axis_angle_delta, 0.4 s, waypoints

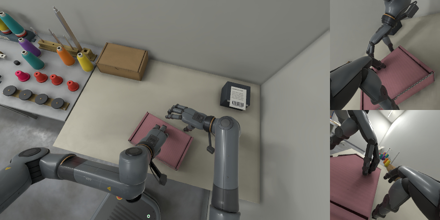R 631 7 70, -7 42 -90, 5 91 42, 89, tips 17 -6 124, 28 99 125, 6 99 125, -17 99 121. L 496 27 90, -2 1 -100, -100 -3 2, 96, tips 17 17 120, 29 -104 124, 6 -112 123, -18 -105 122. Base. Camera 410 -22 695, 35 16 -92, 51 -86 5

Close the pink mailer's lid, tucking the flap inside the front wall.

right position: 0.5 -3.9 5.6; rotation: 0.35 0.94 0.03 0.2; gripper: 8.9; thumb: 0.0 0.0 0.0; index: 0.0 0.1 0.0; middle: 0.0 0.0 0.0; ring: 0.0 0.0 0.0
left position: -0.2 0.0 1.1; rotation: 0.21 -0.87 -0.44 0.8; thumb: 0.0 0.0 0.0; index: 0.0 -0.1 0.0; middle: 0.0 1.0 0.3; ring: 0.0 0.0 0.0
base: 0.0 0.0 0.0
